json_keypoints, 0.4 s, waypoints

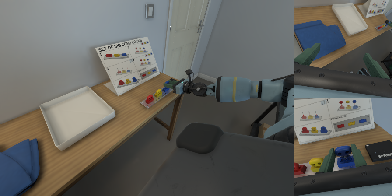R 522 -579 846, 97 0 -24, 0 -100 0, 40. L 455 322 1090, 48 -59 -65, -65 -74 19, 110. Base. Head -46 40. Camera 202 -61 1225, 53 -55 -64, -72 -70 0
{"right": {"points": [405.2, -579.1, 875.1, 521.6, -549.1, 846.0, 521.6, -609.5, 846.2]}, "left": {"points": [397.2, 393.4, 1167.2, 412.8, 274.4, 1102.1, 497.3, 370.1, 1077.3]}, "base": [0.0, 0.0, 0.000], "head": [-0.798, 0.701]}

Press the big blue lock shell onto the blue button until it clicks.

{"right": {"points": [404.6, -579.4, 864.6, 521.1, -554.5, 835.6, 521.0, -604.9, 835.7]}, "left": {"points": [397.3, 393.4, 1167.2, 412.9, 274.4, 1102.1, 497.3, 370.1, 1077.2]}}
